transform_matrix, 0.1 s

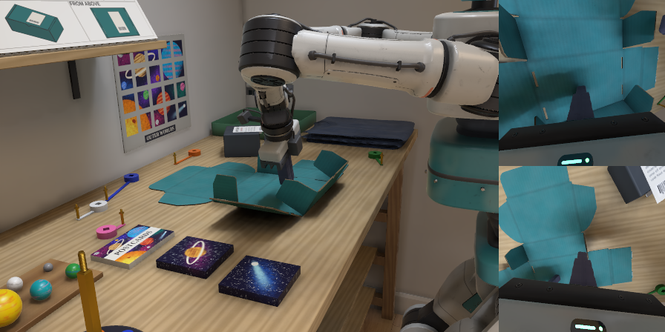R 545 -117 905, 1 6 -100, -36 -93 -6, 0. L 442 14 815, 0 -35 -94, -2 -94 35, 0. Base. Camera 65 983 1216, 42 -85 -31, -90 -43 -4
right matrix: 0.934 -0.357 0.006 0.545 -0.357 -0.932 0.062 -0.117 -0.017 -0.060 -0.998 0.905; gripper: 0.000
left matrix: 1.000 -0.019 0.003 0.442 -0.017 -0.936 -0.353 0.014 0.009 0.353 -0.936 0.815; gripper: 0.000
base: 0.000 0.000 0.000

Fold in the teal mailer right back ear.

right matrix: 0.819 -0.573 -0.014 0.545 -0.573 -0.819 0.033 -0.121 -0.031 -0.019 -0.999 0.904; gripper: 0.040
left matrix: 1.000 -0.017 -0.010 0.441 -0.019 -0.939 -0.342 0.018 -0.003 0.342 -0.940 0.798
